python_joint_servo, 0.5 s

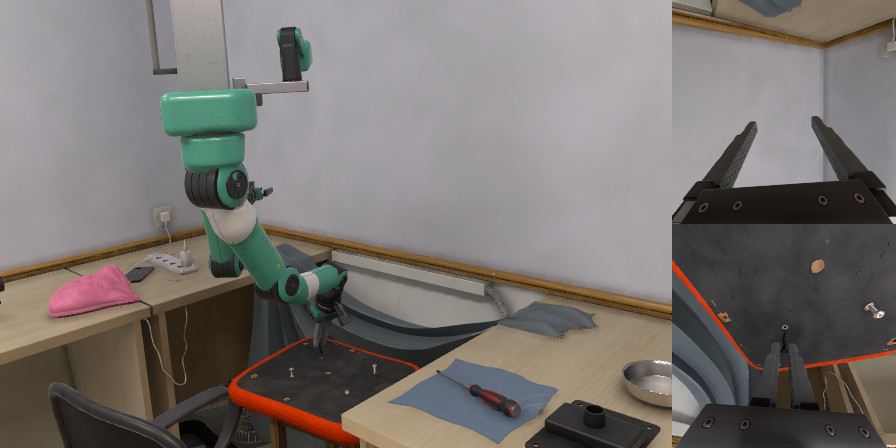R joints -44 26 59 -158 75 114, 259 169 686, -11 40 -91, -96 -27 0, 11. L joints 70 8 128 0 -50 0, 172 674 1049, 34 94 -7, -94 34 0, 80. Torso joints 220. Base. Camera -53 -1433 1399, 22 95 -22, 97 -24 -5
right.servo_j([-0.760, 0.456, 1.038, -2.752, 1.306, 1.988])
right.gripper.move(0.011)
left.servo_j([1.222, 0.141, 2.238, 0.000, -0.881, 0.003])
left.gripper.move(0.080)
torso.move(0.220)
base.move(0.000, 0.000, 0.000)

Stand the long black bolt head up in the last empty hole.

right.servo_j([-0.747, 0.446, 1.018, -2.721, 1.267, 1.940])
right.gripper.move(0.008)
